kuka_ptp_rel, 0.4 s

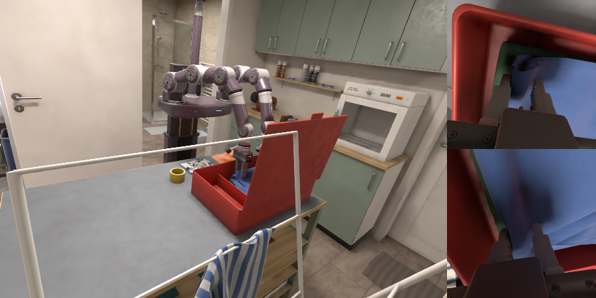R joints -19 67 5 80 -3 24 -67, 519 -33 923, 7 1 -100, 100 -2 7, 30. L joints -8 58 18 78 -19 24 117, 519 156 927, 7 12 -99, 100 3 7, 30. Torso joints 866. Base. Camera 1218 -794 1462, -69 62 -38, 62 78 13

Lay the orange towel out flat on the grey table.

R: PTP_REL {A1 -0.03, A2 -0.53, A3 0.30, A4 0.82, A5 1.32, A6 0.26, A7 -1.15}
L: PTP_REL {A1 -0.07, A2 -0.27, A3 0.12, A4 0.61, A5 0.66, A6 0.57, A7 -0.63}
